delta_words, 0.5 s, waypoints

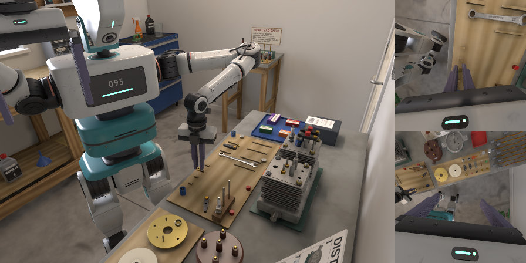R -289 192 448, 0 100 0, -84 0 -55, 128. L -20 601 779, 0 100 0, 95 0 -30, 13. Base. Camera 652, -2 50 87, 100 5 0

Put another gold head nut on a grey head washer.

R right 0 L right 67 up 108 near 28 ccw 57 close 13 B500500500
